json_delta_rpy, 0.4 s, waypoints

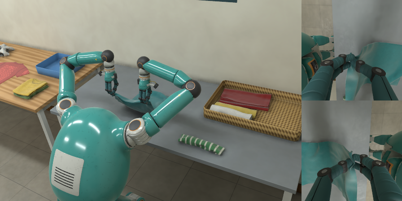R 365 -110 189, -7 1 -100, -100 0 7, 0, tips 0 -6 143, 12 8 145, -12 8 145. L 367 124 190, -7 -1 -100, 100 1 -7, 0, tips 0 5 142, 12 -1 142, -12 -9 145. Base. Camera -798 -915 1153, 69 46 -56, 50 -86 -10

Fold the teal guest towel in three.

{"right": {"position": {"x": 2.6, "y": 0.0, "z": 36.5}, "rotation": {"roll": -0.2, "pitch": -4.4, "yaw": 0.0}, "thumb": {"thumb_x": 0.0, "thumb_y": 17.5, "thumb_z": -10.1}, "index": {"index_x": 0.0, "index_y": -14.5, "index_z": -7.2}, "middle": {"middle_x": 0.0, "middle_y": -15.6, "middle_z": -7.6}}, "left": {"position": {"x": 2.0, "y": 0.0, "z": 37.9}, "rotation": {"roll": 0.1, "pitch": -4.4, "yaw": -0.4}, "thumb": {"thumb_x": 0.0, "thumb_y": -16.9, "thumb_z": -10.0}, "index": {"index_x": 0.0, "index_y": 7.5, "index_z": -4.4}, "middle": {"middle_x": 0.0, "middle_y": 18.1, "middle_z": -8.3}}, "base": {"forward": 0.2, "left": 0.0, "turn_left": 0.0}}
